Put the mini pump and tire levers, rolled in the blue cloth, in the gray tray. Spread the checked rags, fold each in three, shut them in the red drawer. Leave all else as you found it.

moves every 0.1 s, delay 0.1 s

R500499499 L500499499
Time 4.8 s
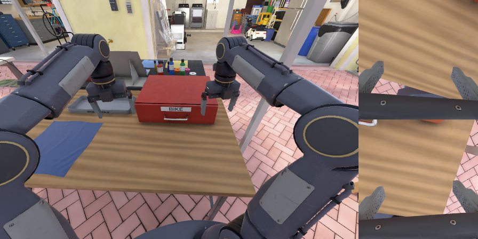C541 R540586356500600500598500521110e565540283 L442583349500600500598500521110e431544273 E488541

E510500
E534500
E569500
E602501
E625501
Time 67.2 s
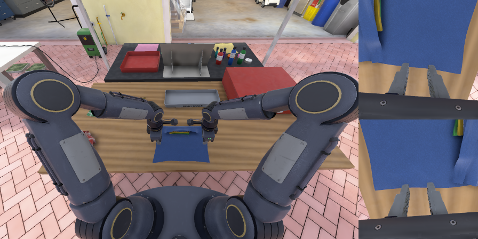C552 R536659337500600500500500600028e573546294 L475659337500600500500500400030e435545297 E500552

hold
hold
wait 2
R499500492 L500500492
R498501484500500500495 L501501484500500500496
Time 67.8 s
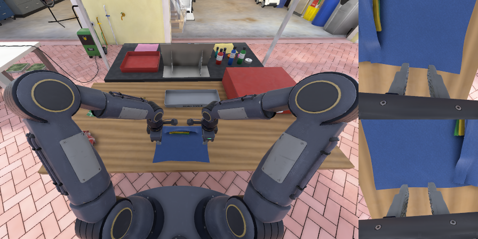C552 R535659336500600500500500600031e573546294 L475659337500600500500500400030e435545297 E500552

R496503476 L502502476
R496505472500500500492 L503505474500500500493
R496508472 L503508474
R496510474500500500497 L503511476
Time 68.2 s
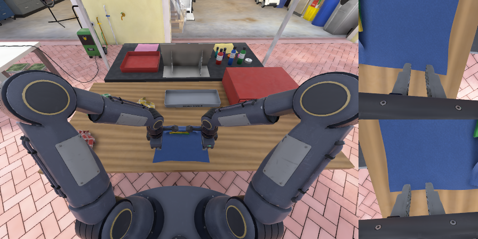C552 R534661327500600500500500600023e572544291 L476661327500600500500500400023e436544294 E500552

R496512478 L502512480
R497514480 L502514482
R498517484 L502517486
R499519486 L501519489500501500497
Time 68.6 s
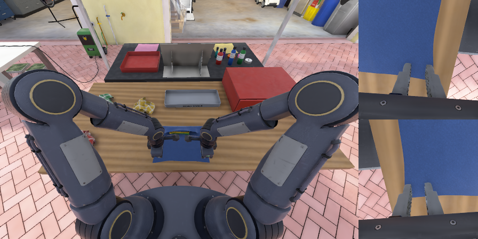C552 R533666318500600500500500600020e569543292 L477666320500600500500500400023e439543295 E500552

R500518491 L500518492
R500514494 L500513495
R499507496 L500507497
L500502499
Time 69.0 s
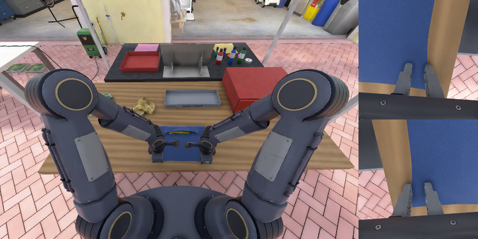C552 R532673315500600500500500600020e565546297 L477673317500600500499500400020e443546299 E500552

R500499499
hold
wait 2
R500500499
R500501499 L500501499
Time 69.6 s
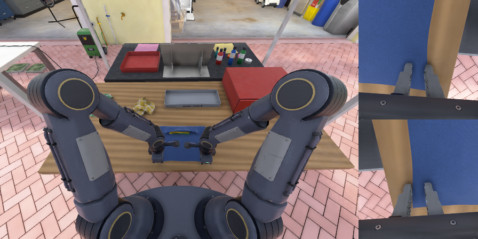C552 R532673315500600500500500600020e565546297 L477673317500600500499500400020e444546299 E500552

R500502499 L500502499
R500502499 L500502499
R500502499 L500502499
hold
R500502500500500500492 L500502500500500500493
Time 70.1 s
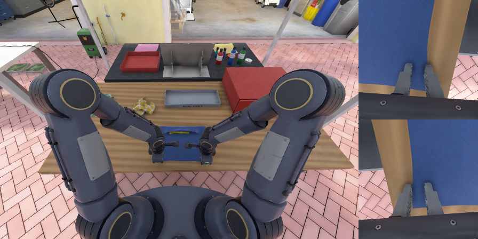C552 R532674315500600500500500600020e564546298 L477674317500600500499500400020e444546300 E500552

L500502501
R500502501500500500490 L500502502500500500490
R500502502 L500501502
R500501502500500500496 L500501502500500500496
R500501503 L500501502
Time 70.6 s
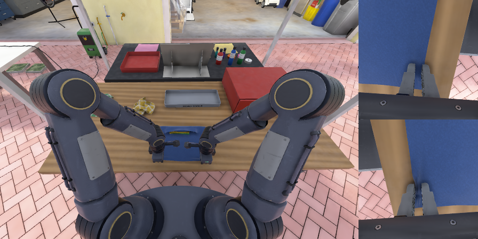C552 R532674316500600500500500600010e564546298 L477674318500600500499500400010e444546301 E500552

R500502502500500500495 L499501502500500500495
R500502502 L499502502
R500501502 L499502502
hold
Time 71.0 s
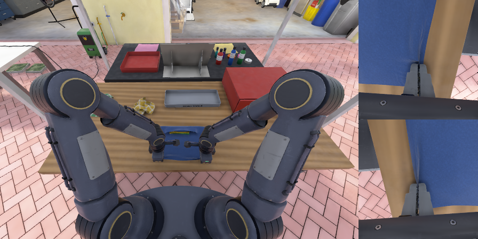C552 R532674317500600500500500600002e565546298 L477674319500600499499499400001e444547301 E500552

L499501501
hold
R500502499
hold
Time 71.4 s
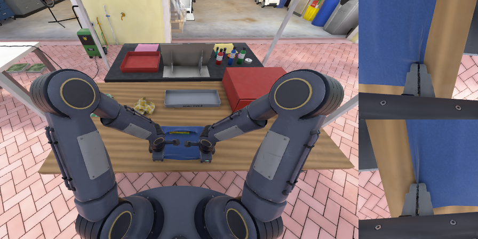C552 R532674317500600500500500600002e565546298 L477674319500600499499499400001e443547301 E500552

hold
R500496502 L500496501
R500491504 L500490503
R500483507 L500483506501499500500
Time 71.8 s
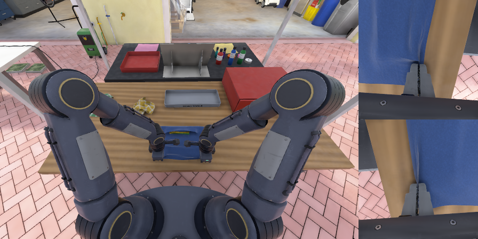C552 R532673317500600500500500600002e565546298 L477673319500600499499499400001e443547300 E500552

R500478509 L500478507
R500476512500501501500 L500476509
R500477513 L500477511
R500478514500500500500 L499478512
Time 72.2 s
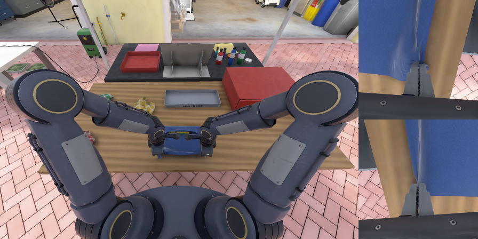C552 R532664322499600500501500600002e570544293 L477664323500600500500500400001e439544296 E500552

R500478514 L500478513
R500479515 L500479514
R500479516 L500479516
R500481517 L500481517
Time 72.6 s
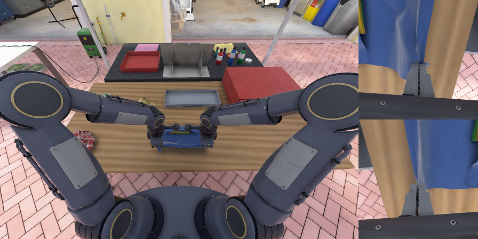C552 R532656328500600500501500600002e572543289 L477655329500600500500500400001e435542292 E500552

R500482518 L500482518
R500484519 L500484519
R500485519 L499485520
R500487520 L499487521
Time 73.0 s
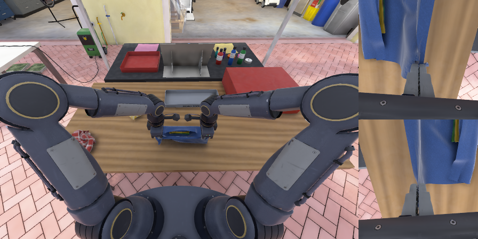C552 R532648336500600500501500600002e573542288 L477648337500600500500500400001e434542291 E500552

R500488522 L500488522
R500489523 L500489523
R500490524 L500490525
R500492525 L499492525
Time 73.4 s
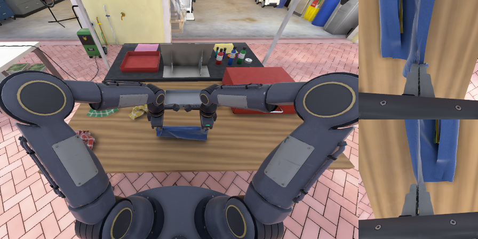C552 R532644345500600500501500600002e573544291 L477643346500600500500500400001e434544294 E500552

R500494525 L500494524
R500497524 L500497523
R500500524 L500500523
R500503525 L499503523
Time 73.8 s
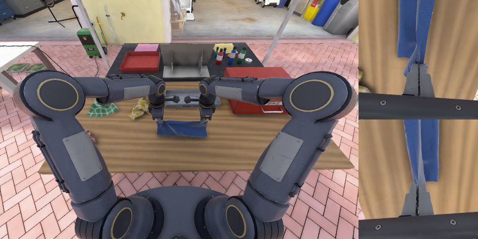C552 R532642356500600500501500600002e571547296 L477642357500600500500500400001e436547299 E500552

R500505526 L500505523
R500507525 L500507523
R500508524 L500508521
R500509523 L499509520
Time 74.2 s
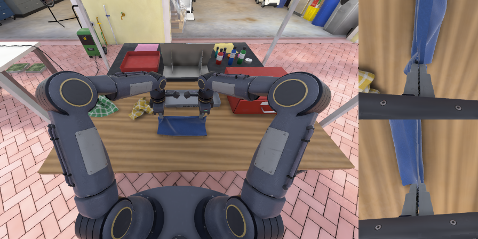C552 R533644366500600500501500600002e569552304 L477644366500600500500500400001e438552306 E500552

R500510522 L499510520
R500512520 L500512519
R500514518 L500514518
R500517517 L500517517501500501500
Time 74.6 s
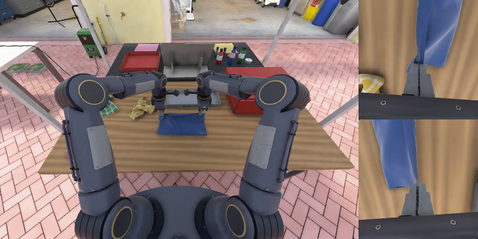C552 R533648374500600500501500600002e567558311 L477648374500600500500500400001e440557312 E500552

R500519516 L500519516
R500522515 L500522515
R500522513 L500522513
R500523511 L500523511
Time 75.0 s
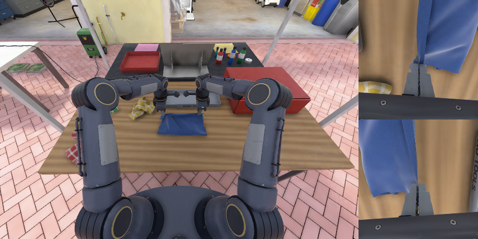C552 R533658382500600500501500600002e565565317 L477657381499600500500500400001e443564318 E500552

R500522510 L500522510
R500523509 L499523509
R499522507 L499522508
R499518505 L499519505
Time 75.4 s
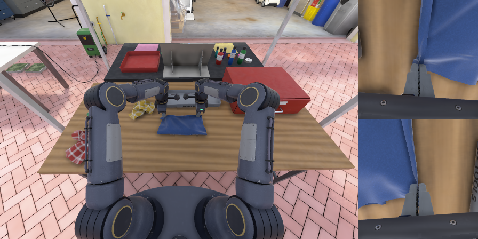C552 R533667386500600500501500600002e563573322 L477667386499600500500500400001e445571323 E500552

R500513503 L500513503
R501506501 L500505501
hold
hold
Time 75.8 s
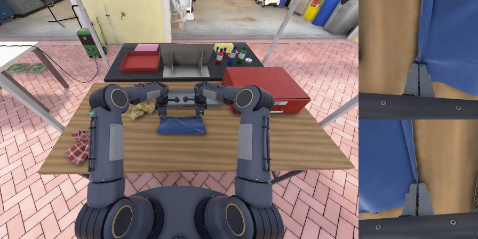C552 R533672388500600500501500600002e562577324 L477672387499600501500501400001e446575325 E500552

hold
hold
R500499499500500500514 L500500499500500500515
hold
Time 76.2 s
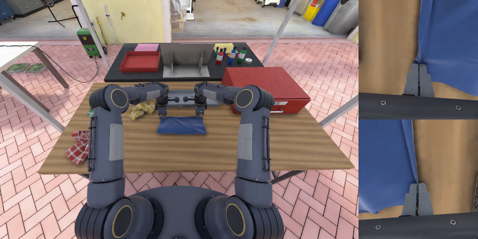C552 R533672388500600500501500600002e562577325 L477672387499600501500501400001e446575325 E500552

hold
hold
hold
hold
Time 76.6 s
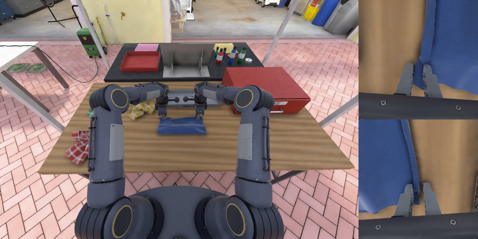C552 R533672388500600500501500600016e562577325 L477672387499600501500501400016e446576325 E500552

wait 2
R500499503 L500498503
R500498506500500500503 L500497506500500499503
R499495508 L501495508
R499491507500500500510 L500491507500500499507
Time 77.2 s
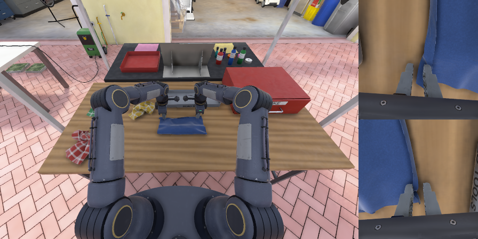C552 R533672390500600500501500600016e561578325 L477672389500600500500500400016e446576326 E500552

R499482503 L497483504
R499474499501500500508 L493476501500500500510
R497471496 L488471499
R496476493500500500509 L483472497
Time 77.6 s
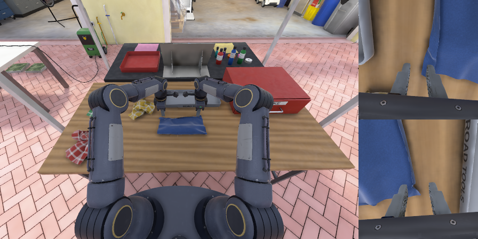C552 R532664391500600500501500600034e561576324 L476664391500600500500500400026e445575325 E500552

R492483487 L476476491
R487488480500500500509 L472481484
R481491474 L467484477
R477492470500500500508 L462485473500500500504
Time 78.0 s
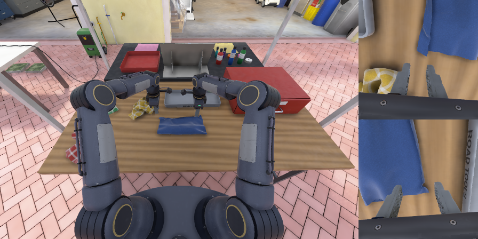C552 R528658385500600500501500600052e561570320 L466655387500600500500500400026e439568320 E500552

R474494468 L461486471
R474495469500500500508 L463488471
R475497470 L465489472
R477499474500500500505 L469490476
